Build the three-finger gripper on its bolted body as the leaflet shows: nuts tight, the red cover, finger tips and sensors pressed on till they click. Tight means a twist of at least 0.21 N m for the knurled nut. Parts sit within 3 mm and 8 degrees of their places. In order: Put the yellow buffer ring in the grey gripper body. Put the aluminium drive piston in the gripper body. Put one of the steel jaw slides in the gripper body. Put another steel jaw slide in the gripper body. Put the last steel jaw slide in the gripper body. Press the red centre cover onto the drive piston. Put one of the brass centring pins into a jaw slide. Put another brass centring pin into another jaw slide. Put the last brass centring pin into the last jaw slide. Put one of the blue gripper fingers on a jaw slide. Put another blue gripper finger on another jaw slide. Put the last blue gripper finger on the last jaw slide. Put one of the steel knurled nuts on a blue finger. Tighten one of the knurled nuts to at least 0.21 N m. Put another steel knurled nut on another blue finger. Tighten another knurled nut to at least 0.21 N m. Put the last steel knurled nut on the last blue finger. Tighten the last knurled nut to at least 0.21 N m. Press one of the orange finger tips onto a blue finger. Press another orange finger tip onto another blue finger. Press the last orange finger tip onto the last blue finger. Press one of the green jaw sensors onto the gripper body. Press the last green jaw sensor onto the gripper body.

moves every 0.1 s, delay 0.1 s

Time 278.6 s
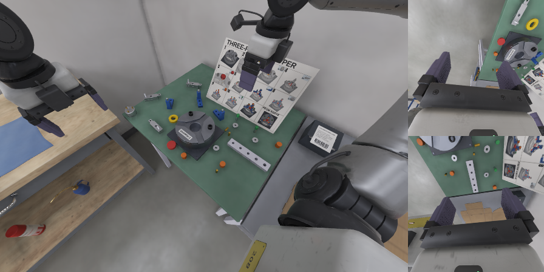C558 R534557336500600500566500575094e613514314 L423562305500600500566500575094e414528225 E451558

hold
E490492
E465474
E432449
E404427
E391417
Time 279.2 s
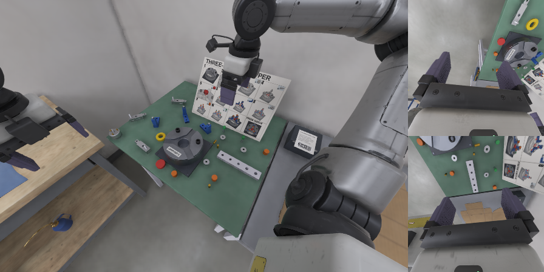C552 R522561339500600500556500583094e602518327 L415566294500600500556500583094e417532213 E437548

E397421
E421440
hold
hold
hold
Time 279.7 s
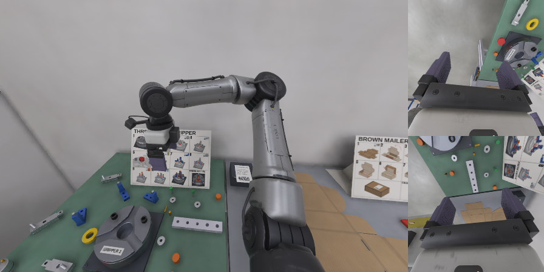C531 R467570333500600500510500599094e544527361 L395575243500600500510500599094e435541173 E415530

hold
hold
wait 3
R500498500
R500496500e500496500 Le499498499
R500494500e500494500 L500501500
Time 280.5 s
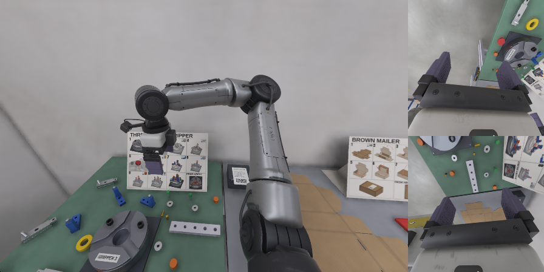C530 R465570332500600500508500600094e541528362 L394575241500600500508500600094e436542172 E414530

R500493500e500492500 Le498496498
R500491500e500491500 Le498495498
R500489500e500489500 Le498493497
R500487500e500487500 Le497493497
R500486500e500485500 Le497492497
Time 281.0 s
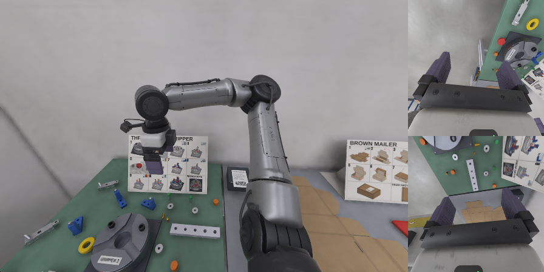C530 R467571332500600500507500600094e543529362 L397581240500600500507500600094e438545170 E414530

R500484500e500484500 Le497491497
R500483500e500482500 Le497490497
R500481500e500481500 Le497490497
R500480500e500481500 Le497490497
R500480500e500481500 Le497490498
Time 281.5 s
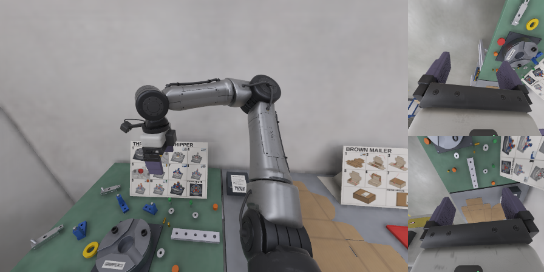C530 R468569331500600500507500600094e544526361 L398590239500600500507500600094e437547167 E414530

R500479500e500480500 Le497490498
R500478500e500479500 Le497490498
R500478500e500478499 Le497490498
R500478500e500479499 Le497490498
R500479500e500480500 Le497490499
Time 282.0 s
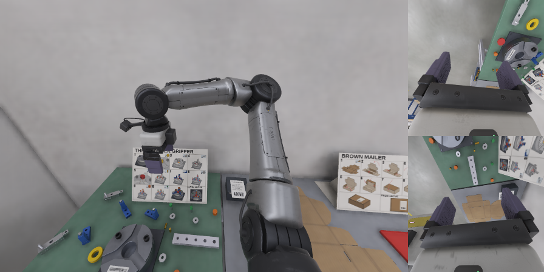C530 R468567334500600500507500600094e544527364 L398600242500600500507500600094e435553170 E414530

R500479500e500480500 Le497490499
R500480500e500480500 Le498490499
R500480500e500480500 Le498490499
R500480500e500480500 Le498490500
R500481500e500480500 Le498490500
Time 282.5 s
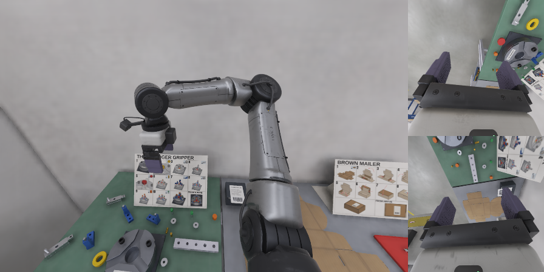C530 R465567332500600500508500600094e541526361 L394612241500600500507500600094e430558168 E414530

R500482500e500481500 Le498490500
R500483500e500482501 Le498490500
R500485500e499482501 Le498491500
R500487500e499483501 Le498491501
R500488500e500487501 L500499500e499493501
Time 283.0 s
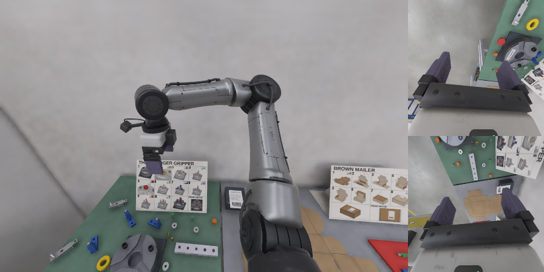C531 R470570332500600500508500600094e546529362 L400623240500600500507500600094e435566168 E414530

R500489500e500490500 Le499495500
R500491500e500492500 Le499496500
R500493500e500494500
R500496500e500496500
R500498500
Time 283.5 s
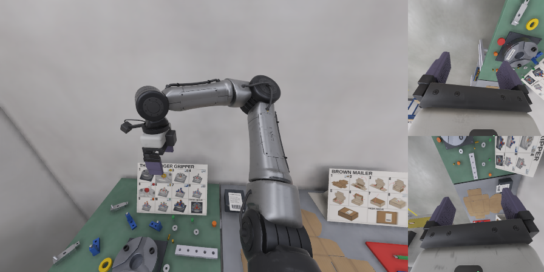C530 R469572330500600500508500600094e545529359 L399630238500600500507500600094e433569165 E414530

hold
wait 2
B500500498
B501500494
B502500488
B502500481
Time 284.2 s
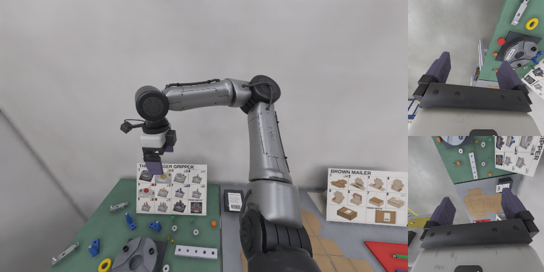C530 R467570333500600500507500600094e543527363 L397628241500600500507500600094e432567168 E414530

B503500475
B504500470
B505500464
B506501458
B506501453
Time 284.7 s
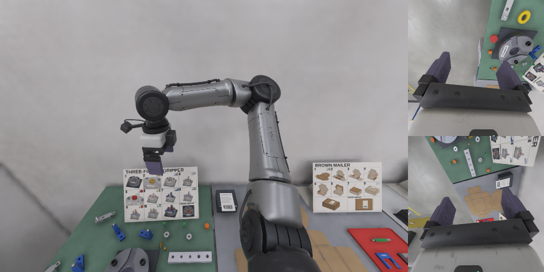C529 R469567331500600500508500600094e546524361 L399625240500600500508500600094e433564167 E414530

B507501448
B508501443
B509502439
B510503435
B511503431
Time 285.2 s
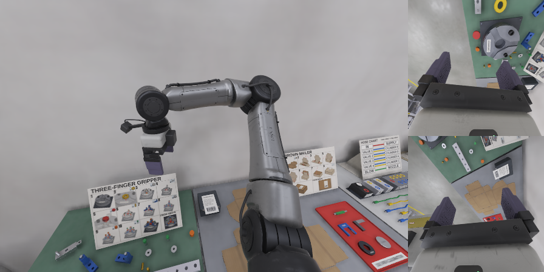C530 R470569335500600500510500600094e547527362 L398627244500600500510500600094e431567171 E414530

B511504427
B512505425
B512506423
B512507420
B512508418
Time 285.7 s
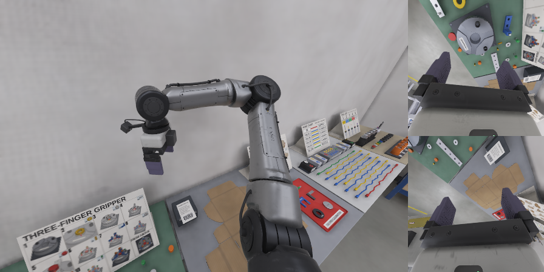C530 R473567338500600500513500599094e555525363 L398625251500600500513500599094e426564179 E414530

B511509417
B511510416
B511510416
B510511416
B508512417
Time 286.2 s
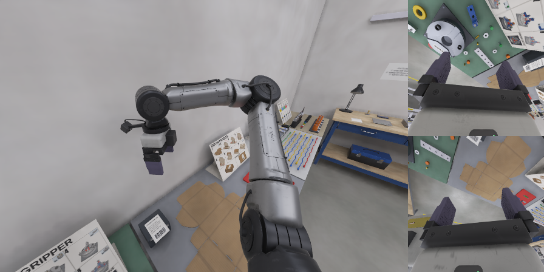C531 R469574334500600500510500599094e546531362 L397631243500600500510500600094e429571170 E414530

B508512418
B507511420
B506511421
B505511423
B503511427
